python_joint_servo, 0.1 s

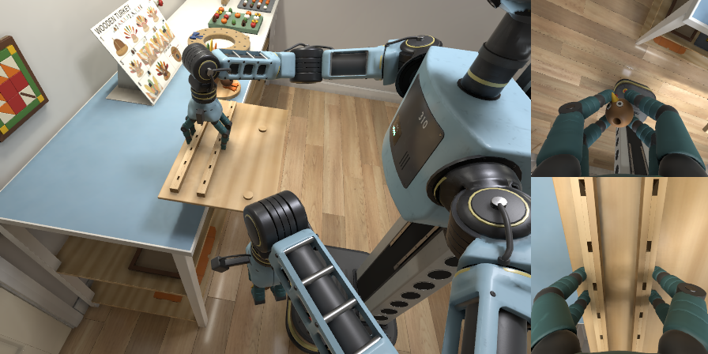R joints 71 14 -58 65 -119 104 41, 573 -99 924, 0 0 -100, -100 -1 0, 78, tips 19 -47 131, 19 47 131, -19 47 131, -19 -47 131. L joints 65 77 -66 131 -94 93 -17, 362 271 923, -1 -1 -100, 35 -94 1, 11, tips 19 14 131, 19 -14 131, -19 -15 131, -19 13 131. Torso joints 670. Base. Camera 374 481 1468, 3 -66 -75, -99 -14 8
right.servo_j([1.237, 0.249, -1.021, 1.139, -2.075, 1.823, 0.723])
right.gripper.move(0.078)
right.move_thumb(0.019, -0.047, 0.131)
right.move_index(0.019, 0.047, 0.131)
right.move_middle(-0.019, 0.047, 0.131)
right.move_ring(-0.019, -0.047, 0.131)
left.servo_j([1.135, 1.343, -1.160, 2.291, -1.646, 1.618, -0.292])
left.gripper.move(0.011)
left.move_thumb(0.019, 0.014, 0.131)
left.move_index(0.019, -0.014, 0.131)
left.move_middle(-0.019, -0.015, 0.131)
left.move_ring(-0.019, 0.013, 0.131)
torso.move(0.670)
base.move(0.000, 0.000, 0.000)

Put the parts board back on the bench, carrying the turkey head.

right.servo_j([1.242, 0.244, -1.019, 1.128, -2.070, 1.832, 0.719])
right.gripper.move(0.063)
right.move_thumb(0.019, -0.010, 0.124)
right.move_index(0.019, -0.005, 0.117)
right.move_middle(-0.018, -0.005, 0.117)
right.move_ring(-0.018, 0.004, 0.117)
left.servo_j([1.135, 1.345, -1.160, 2.293, -1.646, 1.617, -0.292])
base.move(0.007, 0.000, 0.000)
